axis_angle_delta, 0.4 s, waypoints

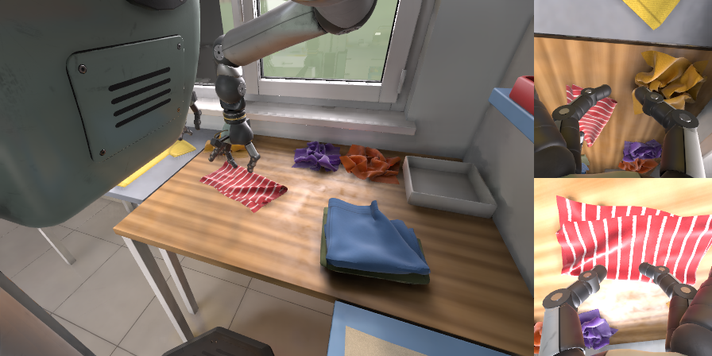R 477 22 85, 1 -1 -100, 19 98 -1, 39, tips 0 -29 145, 23 102 129, 0 27 147, -23 101 130. L 607 273 126, 0 -11 -99, 100 -2 0, 28, tips 0 24 145, 23 -102 129, 0 -22 146, -23 -103 129. Base. Camera -86 -279 482, 76 30 -58, 33 -94 -5

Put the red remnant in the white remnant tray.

right position: 0.3 0.8 -0.2; rotation: 0.00 -0.02 -1.00 7.6; gripper: 4.0; thumb: 0.0 0.0 0.0; index: 0.0 0.1 0.0; middle: 0.0 0.1 0.1; ring: 0.0 0.2 -0.1
left position: 0.0 0.0 0.0; gripper: 2.8; thumb: 0.0 0.0 0.0; index: 0.0 0.1 0.0; middle: 0.0 0.0 0.0; ring: 0.0 0.0 0.0
base: 0.0 0.0 0.0
